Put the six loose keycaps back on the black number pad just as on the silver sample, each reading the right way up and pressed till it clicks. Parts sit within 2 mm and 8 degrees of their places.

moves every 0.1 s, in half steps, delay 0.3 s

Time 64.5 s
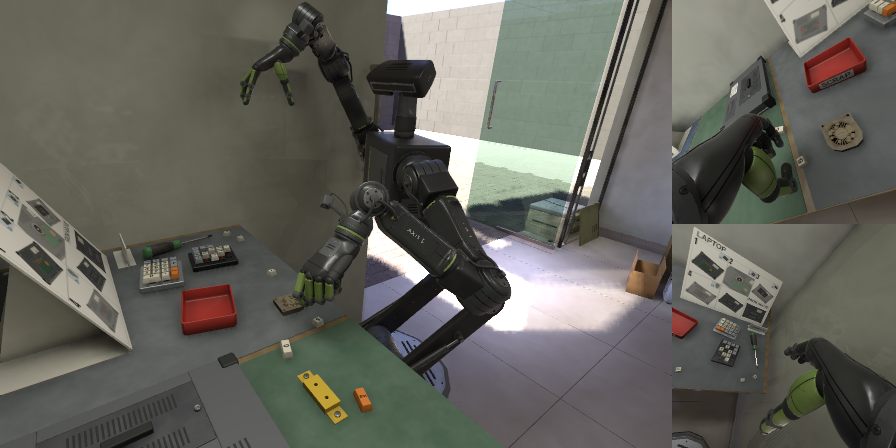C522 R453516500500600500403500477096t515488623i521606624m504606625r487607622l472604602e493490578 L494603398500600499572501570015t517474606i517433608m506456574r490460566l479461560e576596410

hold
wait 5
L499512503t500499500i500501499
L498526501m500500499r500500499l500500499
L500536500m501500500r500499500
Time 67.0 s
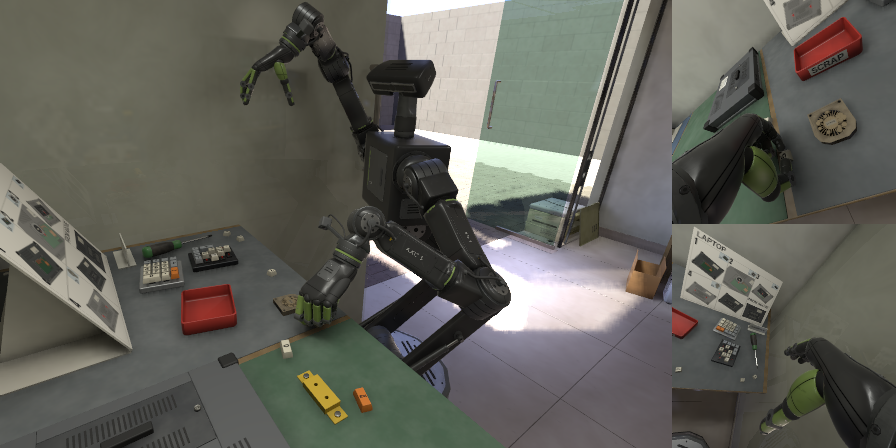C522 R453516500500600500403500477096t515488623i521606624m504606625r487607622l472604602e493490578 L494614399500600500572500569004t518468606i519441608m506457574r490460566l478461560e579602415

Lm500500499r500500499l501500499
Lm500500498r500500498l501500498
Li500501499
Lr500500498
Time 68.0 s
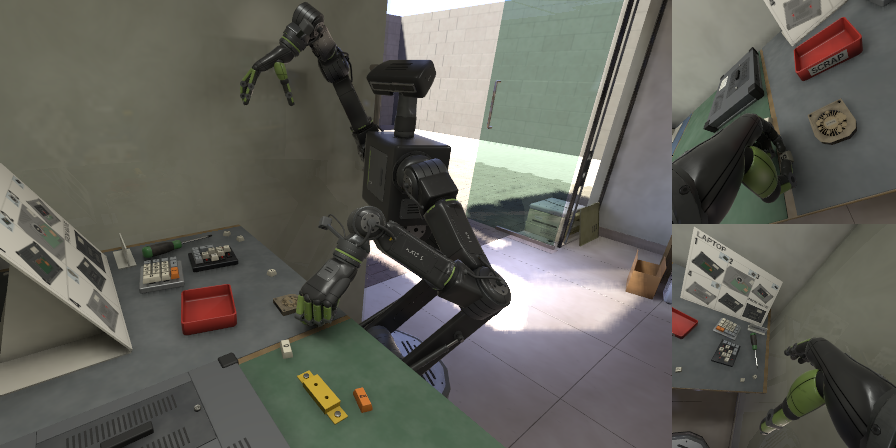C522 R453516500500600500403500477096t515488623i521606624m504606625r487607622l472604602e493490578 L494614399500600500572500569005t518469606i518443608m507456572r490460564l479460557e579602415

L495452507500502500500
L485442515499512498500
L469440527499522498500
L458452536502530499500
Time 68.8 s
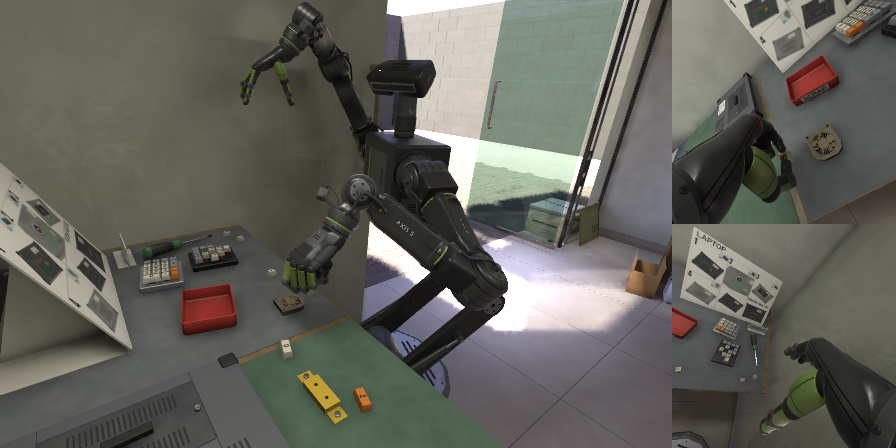C522 R453516500500600500403500477096t515488623i521606624m504606625r487607622l472604602e493490578 L485598406501600500586499552005t518469607i518443608m507456572r490460564l479460557e571588405

L447498546501538502500
L447498546501538502500
L446500544501536502500
L447500546501538502500
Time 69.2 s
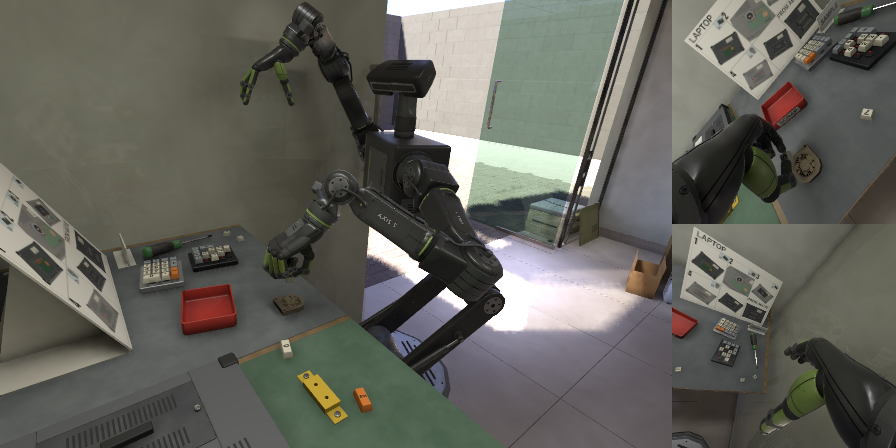C522 R453516500500600500403500477096t515488623i521606624m504606625r487607622l472604602e493490578 L476598414501600499596499529005t518469607i518443608m507456572r490460564l479460557e566583402

L447498546501538502500
L449498545501538502500
L449498545501538502500
L449498545500536500500
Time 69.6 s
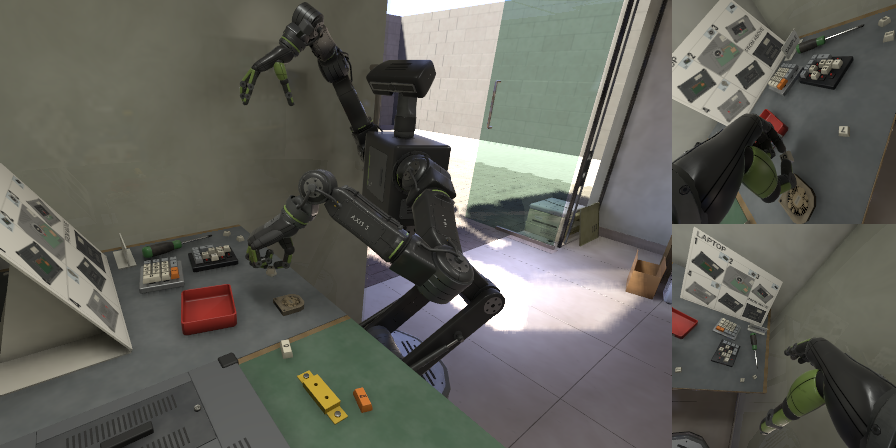C522 R452516500500600500403500477096t515488623i521606624m504606625r487607622l472604602e493490578 L463598424501600500600499497005t518469607i518443608m507456572r490460564l479460557e550587404

L452498546500536500500
L452498546501536502500
L451496544501536502500
L451496544500538500500
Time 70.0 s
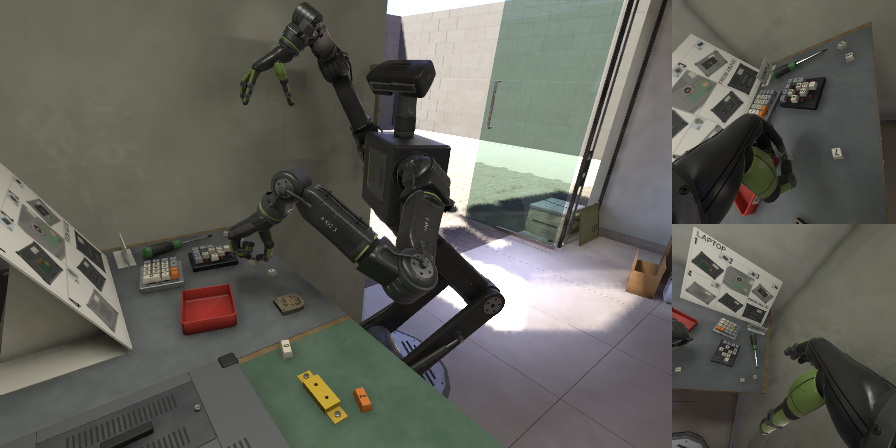C522 R452516500500600500403500477096t515488623i521606624m504606625r487607622l472604602e493490578 L452598434501600500595499469005t518469607i518443608m507456572r490460564l479460557e535590409

L451498544498538501500
L451498544499536503500
L451498544501536502500
L451498544500536500500
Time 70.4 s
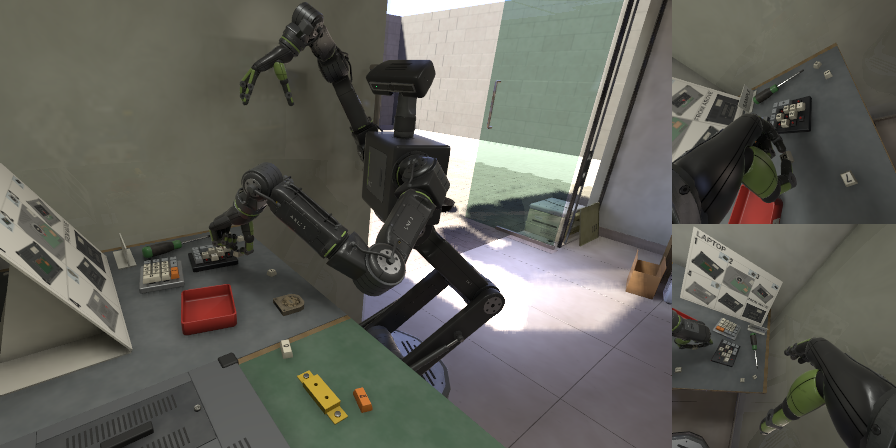C522 R452516500500600500403500477096t515488623i521606624m504606625r487607622l472604602e493489578 L442598442501600500584499446005t518469607i518443608m507456572r490460564l479460557e524590413

L451498544500536500500
L454498542501534502500
L462498536501528502500
L471500527498522501500
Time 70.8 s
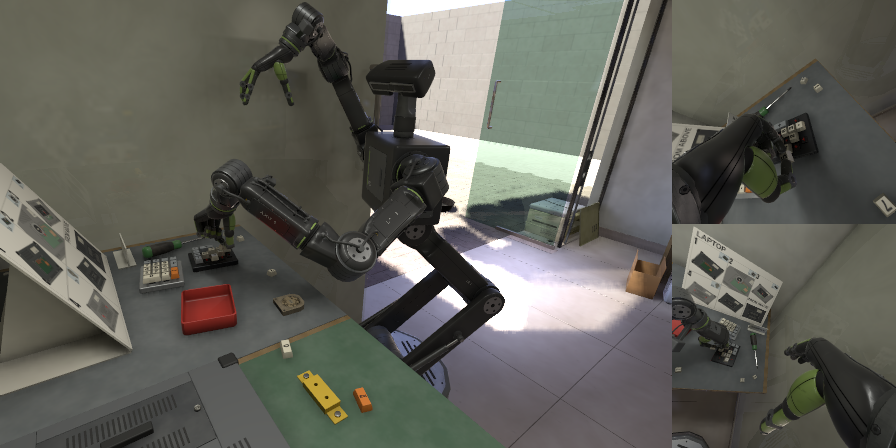C522 R452516500500600500403500477096t515488623i521606624m504606625r487607622l472604602e493489578 L429598453501600500564500423005t518469607i518443608m507456572r490460564l479460557e506586424

L481500519498516501500
L490500512
hold
L501498502
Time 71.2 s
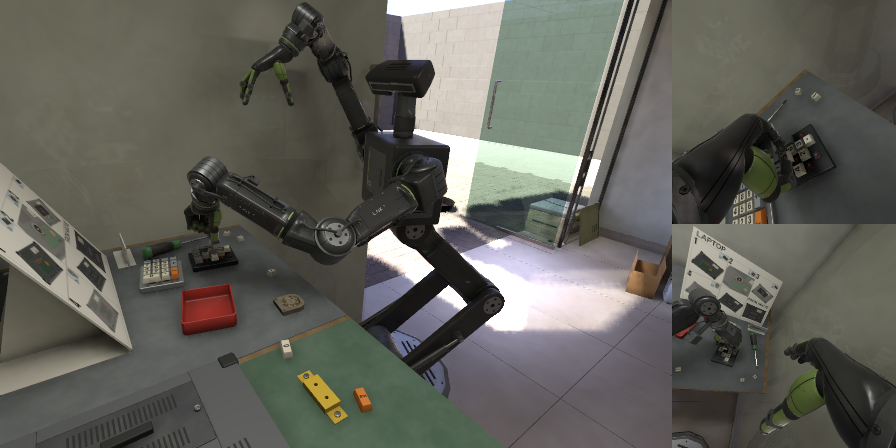C522 R452516500500600500403500477096t515488623i521606624m504606625r487607622l472604602e493489578 L423599458500600500550499413005t518469607i518443608m507456572r490460564l479460557e499583430

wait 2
L501498502500502500500
hold
L502496504
hold
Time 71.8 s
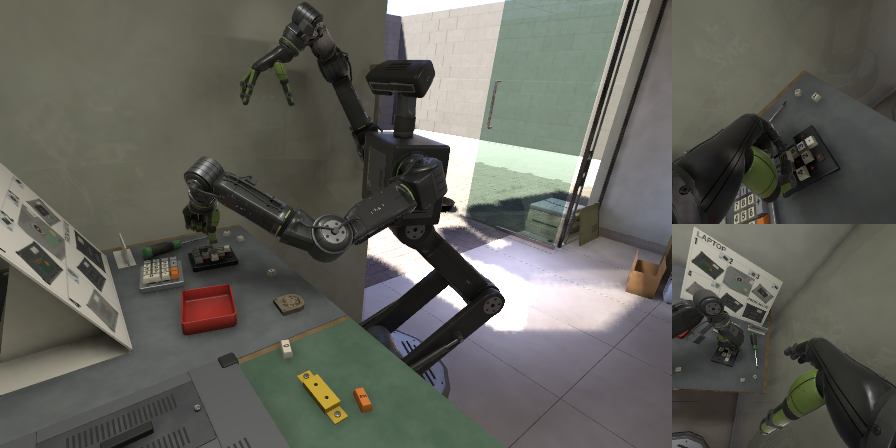C522 R452516500500600500403500477096t515488623i521606624m504606625r487607622l472604602e493489578 L422599459500600500548500412005t518469607i518443608m507456572r490460564l479460557e498582431

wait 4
L503498501
hold
hold
hold
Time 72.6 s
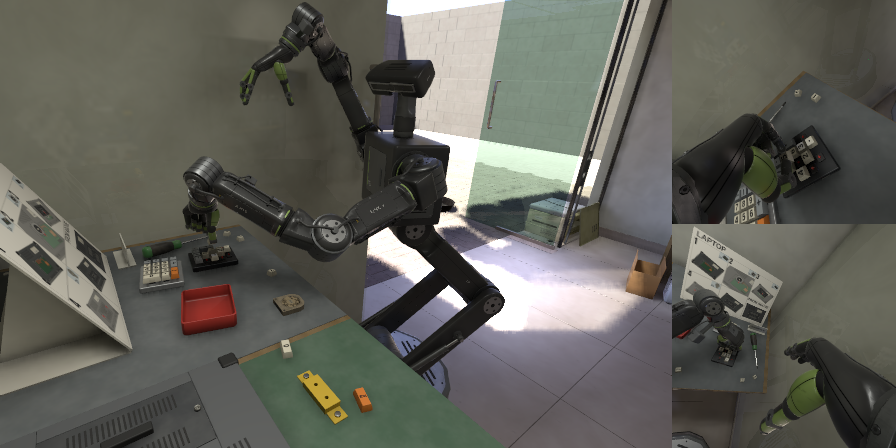C522 R452516500500600500403500477096t515488623i521606624m504606625r487607622l472604602e493489578 L422599459500600500548500412005t518469607i518443608m507456572r490460564l479460557e498582431

L502498504
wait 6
L501506502
L502514504
L502522504
L502522504
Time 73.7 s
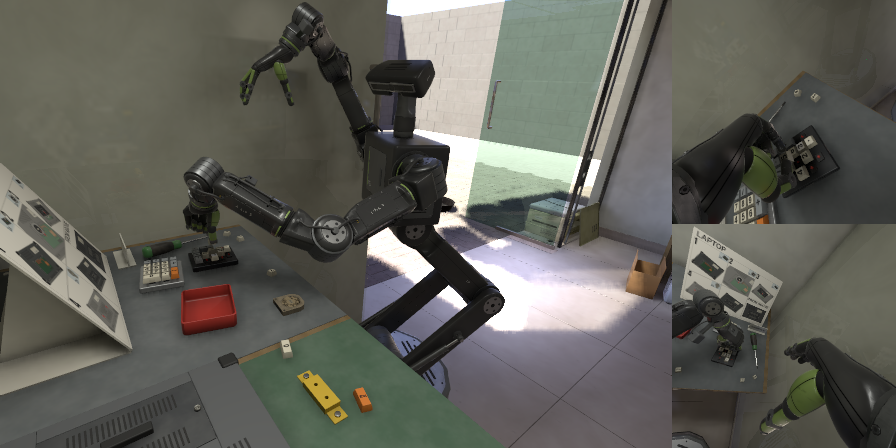C522 R452516500500600500403500477096t515488623i521606624m504606625r487607622l472604602e493489578 L422599459500600500548500412005t518469607i518443608m507456572r490460564l479460557e498582431

L502522504
L501516502
L501510502
L501506502
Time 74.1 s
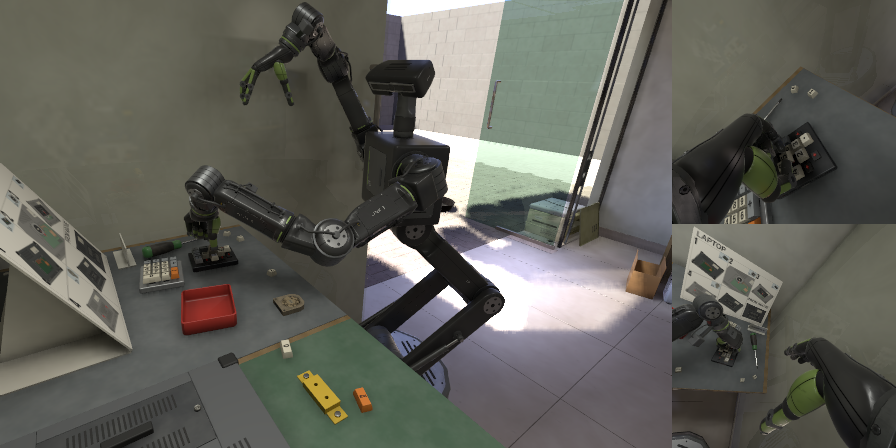C522 R452516500500600500403500477096t515488623i521606624m504606625r487607622l472604602e493489578 L422605459500600500548500412005t518469607i518443608m507456572r490460564l479460557e499585431

hold
hold
hold
Li500501500
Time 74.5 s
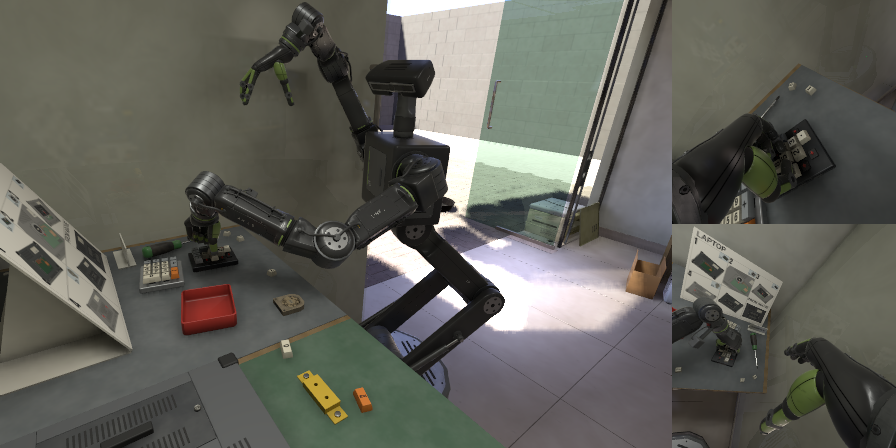C522 R452516500500600500403500477096t515488623i521606624m504606625r487607622l472604602e493489578 L422607459500600500548500412005t518469607i518443608m507456572r490460564l479460557e499586432

Li500501500
Lt500502500i500498500
Lt500504501i500496500
Lt500504500i500495500
Lt500499500i499495500m500500501r500500501l500500501
Li499496500m500500502r500500502
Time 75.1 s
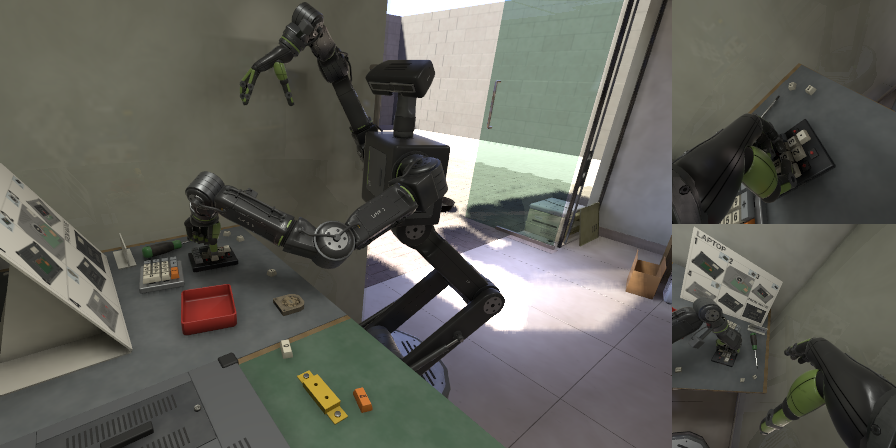C522 R452516500500600500403500477096t515488623i521606624m504606625r487607622l472604602e493489578 L422607459500600500548500412005t518470606i518443608m507456572r490460564l479460557e499586431

Ll500500502
L502492504t499503500i499496500m500500502
L502484504
L501472502i500497500l500501501
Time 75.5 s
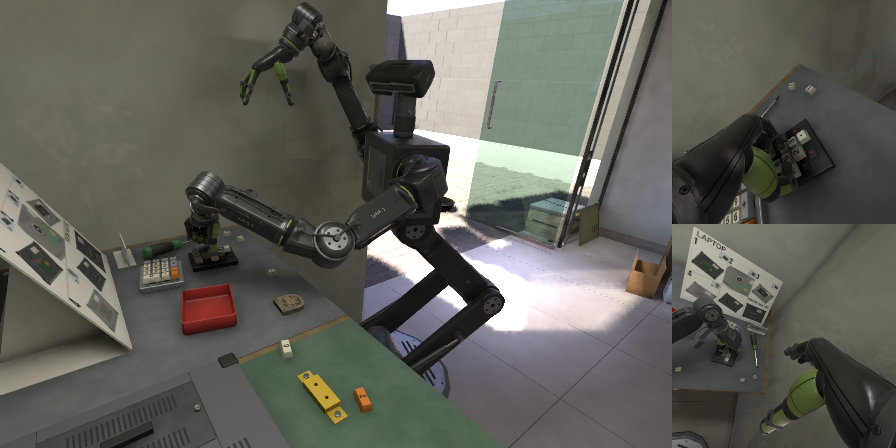C522 R452516500500600500403500477096t515488623i521606624m504606625r487607622l472604602e493489578 L422607459500600500548500412009t518471607i518436608m507456573r490460565l479460558e499586431

L501458502
L501454502
L504462503
L503474501
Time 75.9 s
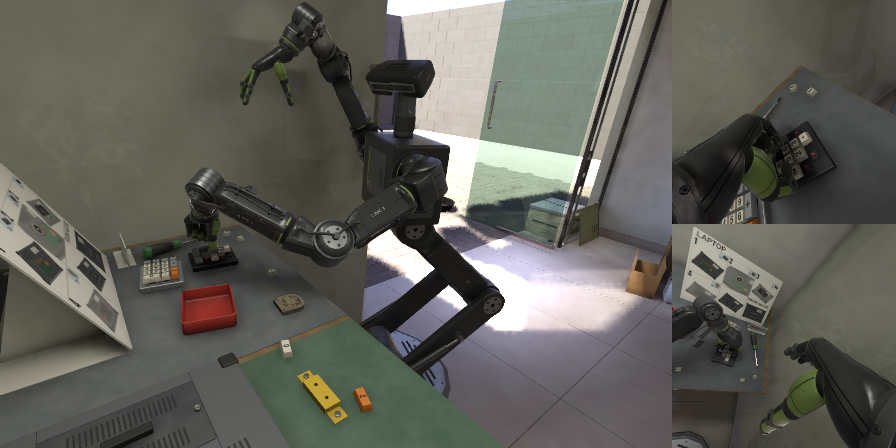C522 R452516500500600500403500477096t515488623i521606624m504606625r487607622l472604602e493489578 L422603459500600500548500412014t517474607i517433608m507457574r490460566l478461560e498583431

L501488502
hold
hold
hold
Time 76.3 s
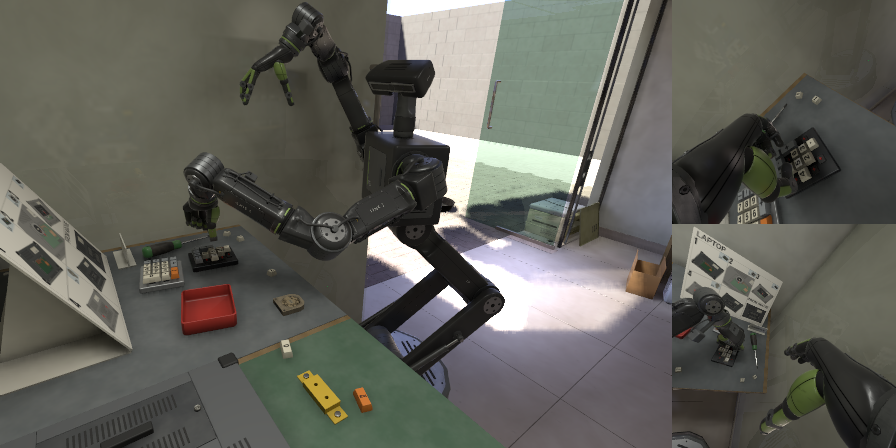C522 R452516500500600500403500477096t515488623i521606624m504606625r487607622l472604602e493489578 L422596459500600500548500412015t517474607i517432608m507456574r490460566l478461560e497581432

B501504504
B503515515
B504530529
B505540539
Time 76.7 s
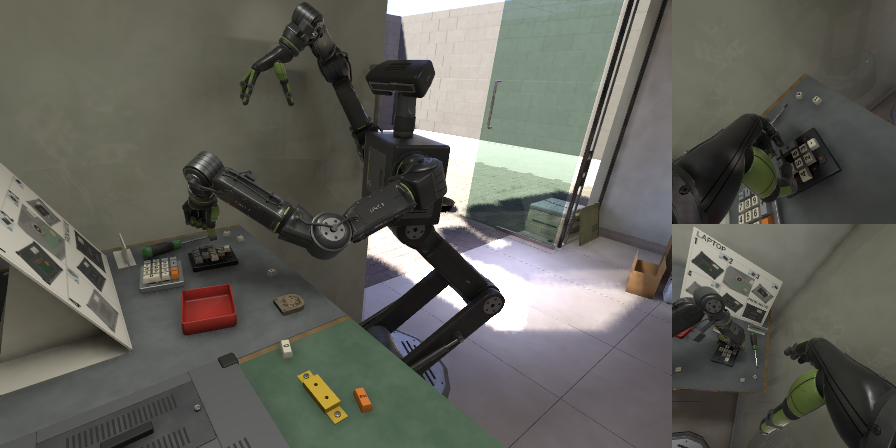C522 R452516500500600500403500477096t515488623i521606624m504606625r487607622l472604602e493489578 L422596459500600500548500412015t517474607i517432608m507456574r490460566l478461560e497581432

B506543541
B506537535
B504525523
hold
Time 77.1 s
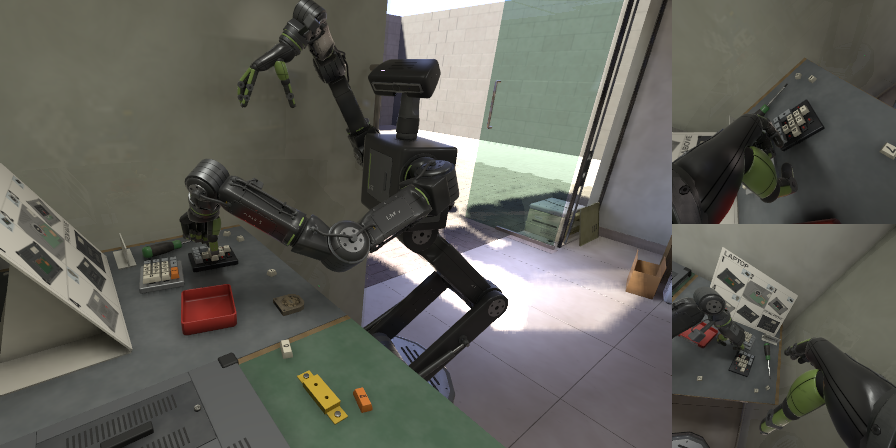C522 R457516477500600500405500468096t515488623i521606624m504606625r487607622l472604602e491490562 L431596433500600500556500417015t517474607i517432608m507456574r490460566l478461560e506580416

hold
hold
hold
hold
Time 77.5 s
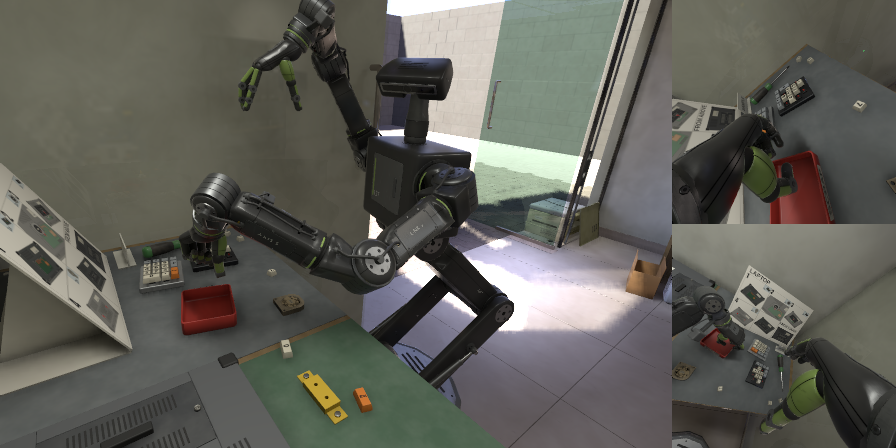C522 R462516462500600501407500463096t515488623i521606624m504606625r487607622l472604602e490489547 L438596417500600500560500420015t517474607i517432608m507456574r490460566l478461560e516581402

hold
hold
hold
L501496506
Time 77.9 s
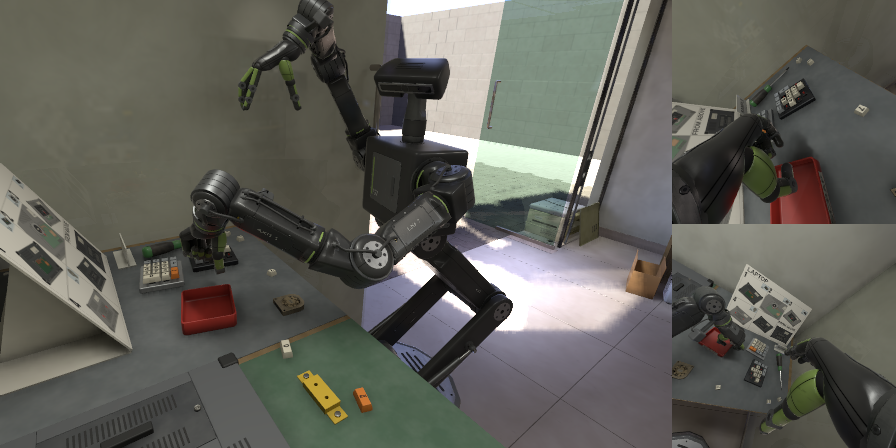C522 R462516463500600501407500463096t515488623i521606624m504606625r487607622l472604602e490489546 L437596418500600500560500420015t517474607i517432608m507456574r490460566l478461560e516581402

hold
L507498496t500507501i499492500
L526498480500502500500t498508500i498491500
L546498462500506500500t499508500
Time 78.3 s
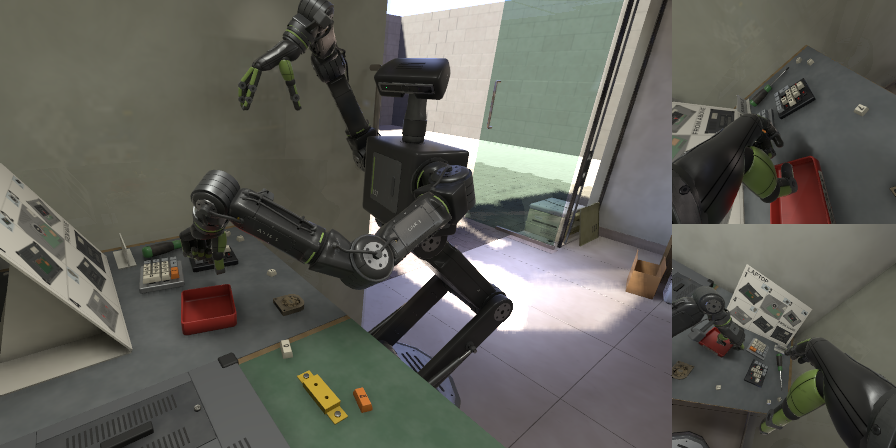C522 R461516464500600500407500463096t515488623i521606624m504606625r487607622l472604602e490489547 L437596418500600500560500420015t517474607i517432608m507456574r490460566l478461560e516581402

L567498447500508500500
L579496436500510500500
L585498430500510500500
L585498430502510499500e566496458
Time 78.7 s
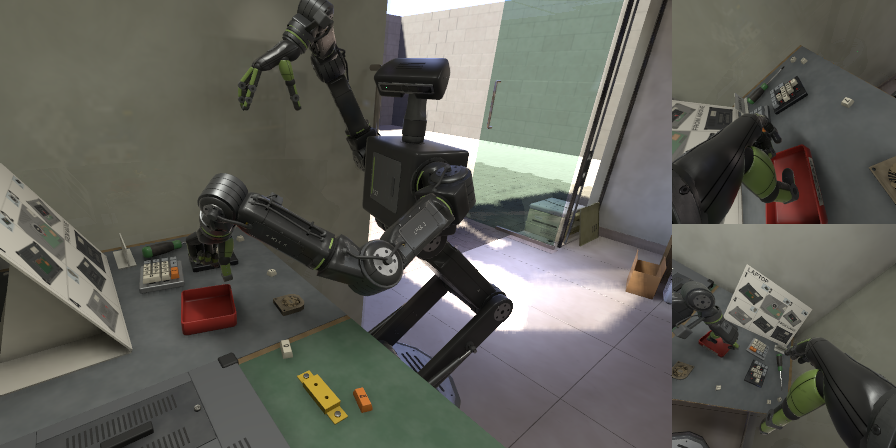C522 R461516463500600500407500463096t515488623i521606624m504606625r487607622l472604602e490489546 L444596412500600500558500418027t516482607i516424608m507456574r490460566l478461560e520582399

L585498430501510497500e572484457
L585498430499510498500e574480461
L586496432499510498500e574476465
L586496432499510498500e568474471
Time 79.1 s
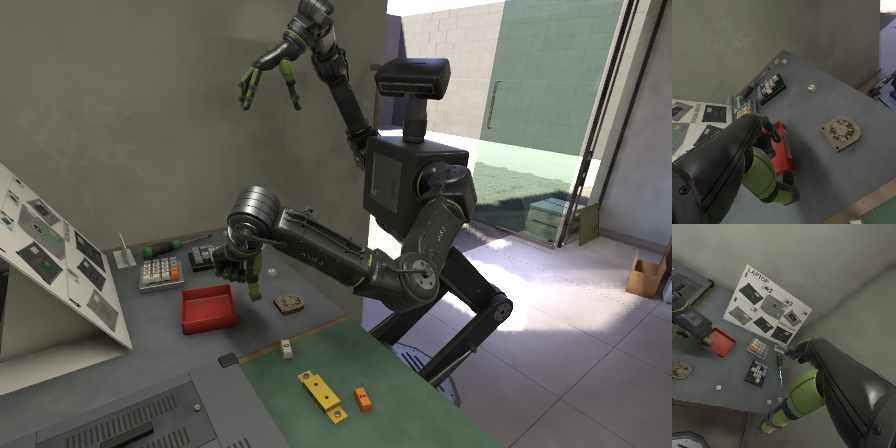C522 R462516463500600500407500463096t515488623i521606624m504606625r487607622l472604602e490489547 L462596396499600500552501414028t516483607i516423608m507456574r490460566l478461560e534583390

L585496430500510500500e568470475
L585498430502510499500e559476483
L584498429501510497500e553468485
L584500429499510498500e548470488
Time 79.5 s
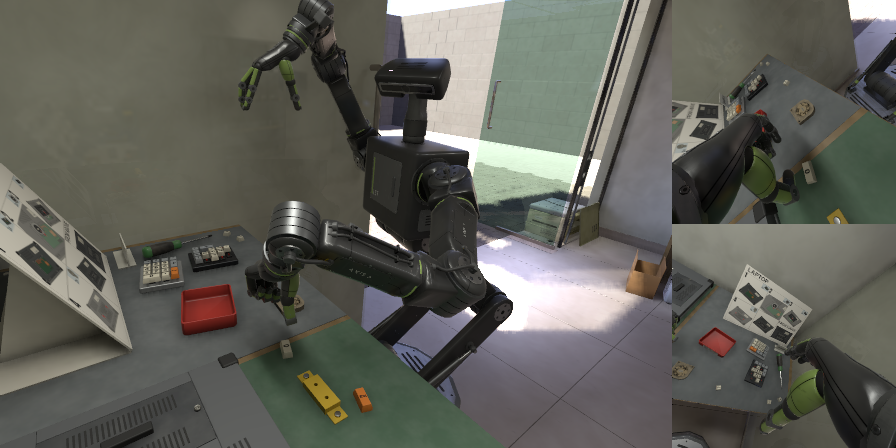C522 R462516463500600500407500463096t515488623i521606624m504606625r487607622l472604602e490490547 L483596379499600500544500410028t516483607i516423608m507456574r490460566l478461560e554576381

L585500430500510500500e541476492
L579506436500510500500e533476494
L567518447499508498500e526484498
L550528462499506498500
